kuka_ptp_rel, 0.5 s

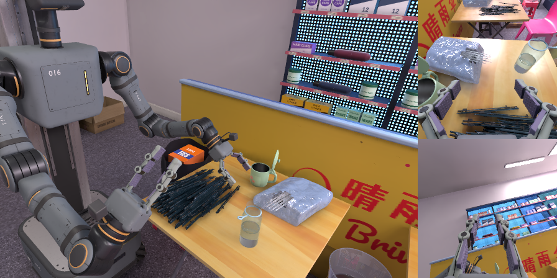R joints 50 4 37 137 -85 -78, 674 -92 391, 15 70 69, 96 5 -26, 34. L joints 9 21 104 13 -60 10, 633 321 128, 79 6 -61, 8 -100 -1, 106. Torso joints 446. Camera 1024 -419 678, -53 72 -44, 79 62 5

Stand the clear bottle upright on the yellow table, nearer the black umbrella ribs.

R: PTP_REL {A1 -0.08, A2 0.00, A3 0.19, A4 -0.01, A5 0.07, A6 0.06}
L: PTP_REL {A1 7.96, A2 -14.59, A3 -7.51, A4 -4.63, A5 -1.03, A6 -12.93}
L: GRIP(106.0)
